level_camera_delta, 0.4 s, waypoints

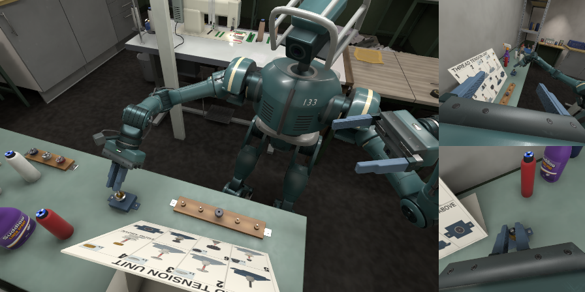R -294 562 352, -34 71 -62, -88 0 48, 15. L 258 309 292, -98 21 1, 2 7 100, 110. Base. Camera 1509, 2 74 67, 100 -2 0

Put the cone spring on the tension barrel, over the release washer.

R500505500500500500498 L500500500 B500500500
